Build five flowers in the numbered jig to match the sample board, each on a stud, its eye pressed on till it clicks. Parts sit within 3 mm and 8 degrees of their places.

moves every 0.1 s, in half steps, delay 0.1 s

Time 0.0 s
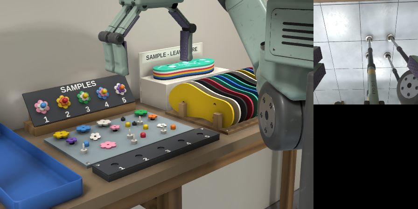C517 R501533405500600500579500561120e545505476

hold
B499497500
B496489500
B492480501
B490475501
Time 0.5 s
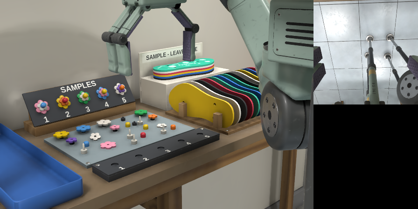C517 R504533406500600500579500561120e547505477

B490477501
B494485500
hold
hold
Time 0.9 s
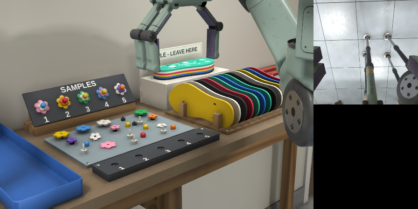C517 R513533408500600500579500561120e556505479

hold
hold
hold
hold
R495506520
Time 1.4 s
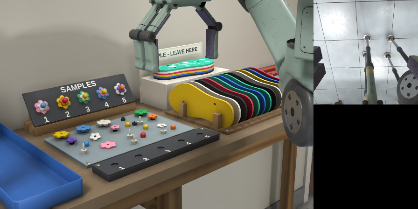C517 R512533408500600500579500561120e556505479

R489512545
R482518569500498500500
R477522582e538540526
R476522590e559526518
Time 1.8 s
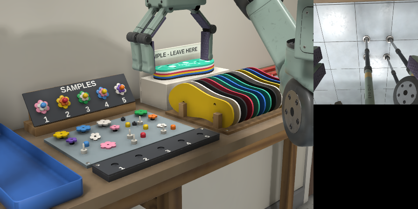C517 R510535416500600500579500562120e558511483

R478522590502498500500e571508508
R478524592e561512506
R478522590502498502500e554504501
R478522588e542512503
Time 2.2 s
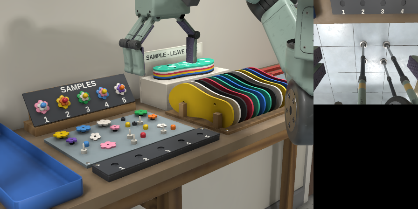C517 R505540434501600499578500563120e570515486

R479520579502498502500e534504500
R482518565e530494494
R487512549e522492495
R494506526e510498497
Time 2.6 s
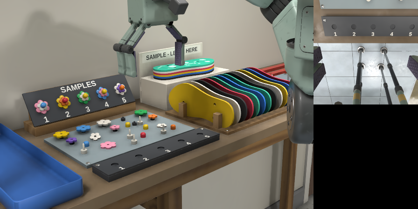C517 R501544450500600499577500564120e577516486

hold
hold
hold
R478510501500500500460
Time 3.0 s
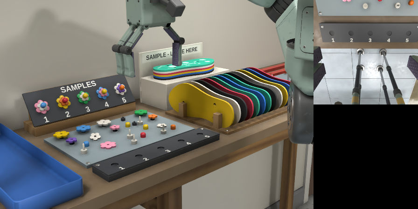C517 R500545454500600500577500564120e578516486

R456524503500500500460
R432538504500500500460
R420548505500500500460
R416554505500498500460
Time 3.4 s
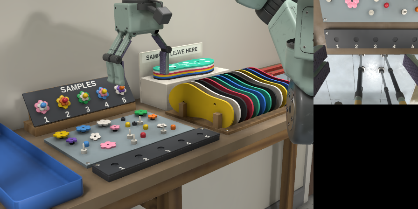C517 R492549454500600500577500564106e572516486

R416560503500498502460
R420562503500500502460
R422566503500500502460
R430570504500500502460
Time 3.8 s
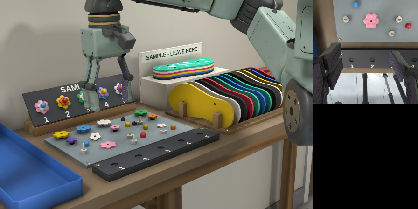C517 R476561455501600500577500564069e557520487

R442570504502500502462
R460560503
R474546500500500502500
R488524501
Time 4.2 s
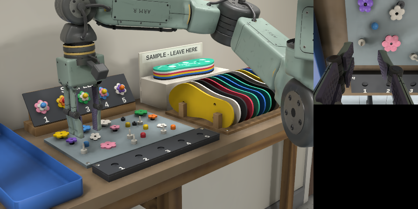C517 R463575456501600500577499564033e547526487

hold
hold
R500500498
R500504500
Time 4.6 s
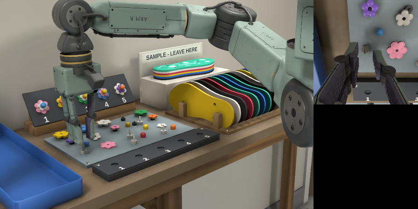C517 R462578456500600500577500564022e546528487

R500518500
R500534500
R500534500
R500524500
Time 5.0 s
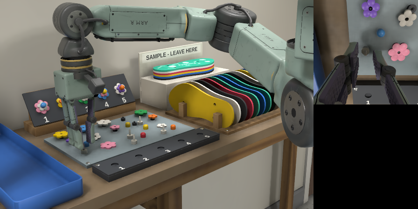C517 R462582456500600500577500564022e546530488

R500510500
hold
hold
R500500500500500500486
hold
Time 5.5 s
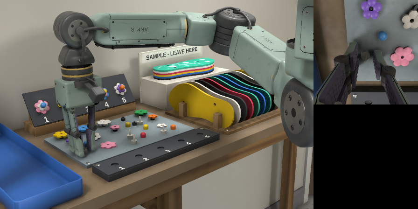C517 R462585456500600500577500564022e546531488

hold
hold
hold
hold
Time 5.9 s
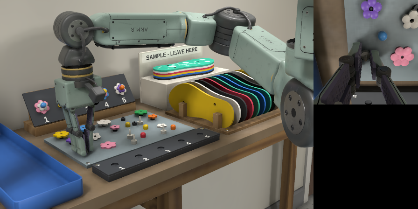C517 R462585456500600500577500564012e546531488

R500492500500500500496
R500478500
R507468492500506500500
R521466479500514500500
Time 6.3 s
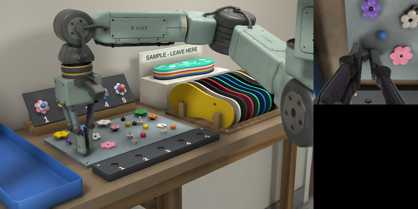C517 R462583456500600500577500564012e546530488

R538472464500522500500
R551480451500528500500
R557490444500530500500
R556496442498530500500e530472496
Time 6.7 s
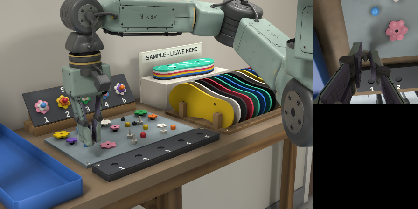C517 R469577449500600500585500553011e550526488

R549504451498526498500e524478496
R538508462498520498500
R524508474498512498500
hold
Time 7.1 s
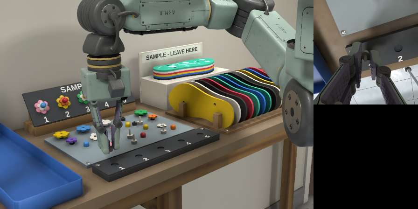C517 R479577439500600500593500536011e555521487

hold
R500500500500500500500
hold
R500500500
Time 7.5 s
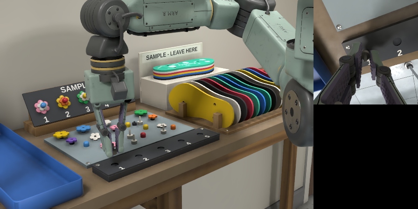C517 R480578438500600500594500534012e555521487

R500508498
R503520492
R503526490
R502522494
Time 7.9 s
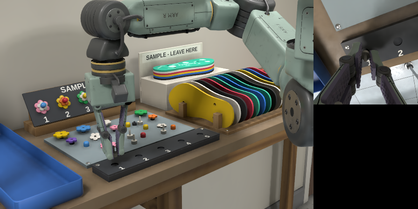C517 R480579437500600500594500534012e555522487

R502516498
R500512500
hold
hold
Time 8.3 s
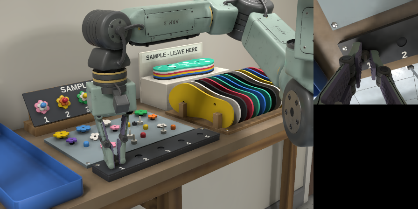C517 R481583436500600500594500534012e555523488

R500500500
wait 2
R500500500500500500510
R500500500500500500509
hold
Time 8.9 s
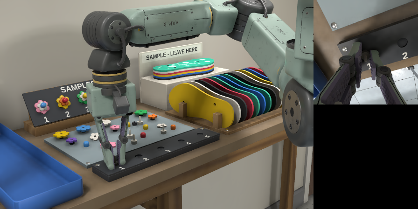C517 R481584436500600500594500534012e555523488

hold
hold
hold
R500494500
R500480500
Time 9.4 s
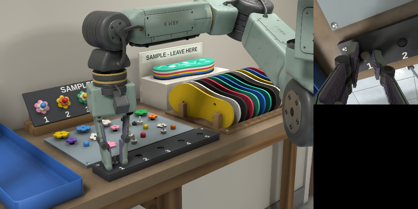C517 R481583436500600500594500534021e555523488

R497470512500502500524
R490472537500506500500
R486482563500510500500
R481490581500512500500
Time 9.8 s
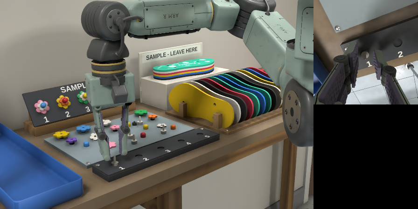C517 R480579439500600500595500532026e556522488

R480498589500512500500
R481502585500512500500
R485506575502510500500
R488506559502508500500
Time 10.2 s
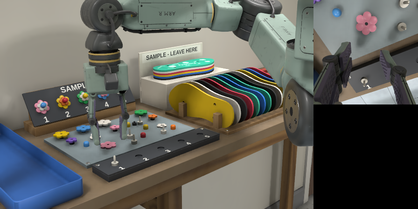C517 R476578456500600499597500524045e560524489

R492506535
R495504516
R498502504
hold
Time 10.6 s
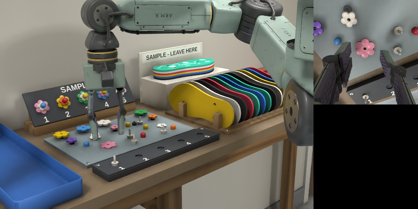C517 R474579465500600500598500521045e561525489

hold
R500518498
R500536498
R500538498
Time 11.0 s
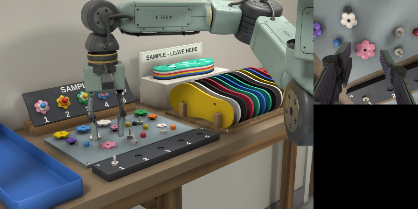C517 R474581465500600500598500521045e560526489

R500524500
R500510500
hold
hold
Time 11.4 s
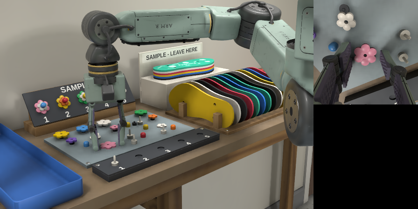C517 R474585465500600500598500521045e560528490

R500500500500502500482
hold
R500500500500500500500
hold
hold
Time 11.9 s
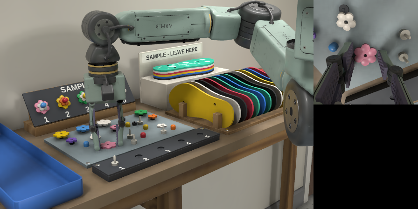C517 R474585465500600500598500520034e560528490

hold
hold
R500500500500500500490
R500498500
